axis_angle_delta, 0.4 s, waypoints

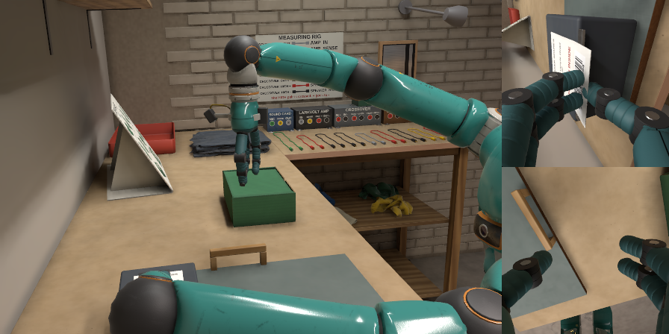R 617 -27 182, 0 0 -100, 0 -100 0, 60, tips 0 -39 146, 12 38 146, -12 38 147. L 669 348 96, 32 -81 -49, -19 45 -87, 0, tips 0 6 145, 12 -9 146, -12 -9 146. Base. Camera 421 899 455, 19 -94 -27, -98 -19 -3

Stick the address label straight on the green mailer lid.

right position: 0.0 0.0 -0.1; rotation: -0.42 0.25 0.87 0.4; gripper: 6.0; thumb: 0.0 0.0 -0.1; index: 0.0 0.1 0.1; middle: 0.0 0.0 0.0
left position: 0.0 0.0 0.2; rotation: 0.83 0.56 -0.04 0.1; gripper: 0.0; thumb: 0.0 -0.9 -0.4; index: 0.0 0.8 -0.3; middle: 0.0 0.8 -0.3
base: 0.0 0.0 0.0
